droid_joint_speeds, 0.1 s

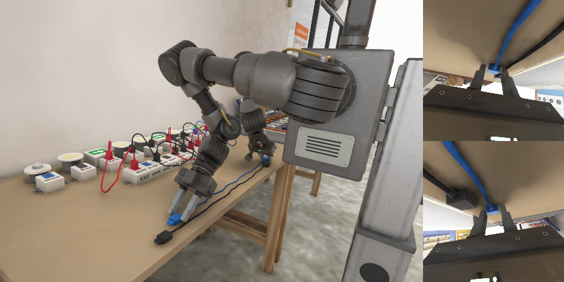R joints 100 -10 -145 127 -74 5 127, 343 -288 20, 0 -72 -69, 100 0 1, 30. L joints 100 -6 -147 130 -74 2 126, 340 317 19, -1 72 -69, -100 -1 0, 34. Torso joints 743. Base. Camera -41 756 400, 53 -80 -28, -82 -57 7

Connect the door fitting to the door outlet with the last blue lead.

[0.00, 0.01, 0.00, 0.00, 0.00, -0.01, -0.01, 1.00, 0.00, 0.00, 0.00, -0.01, 0.00, 0.01, 0.00, 1.00, 0.000, 0.000, 0.000, 0.00]
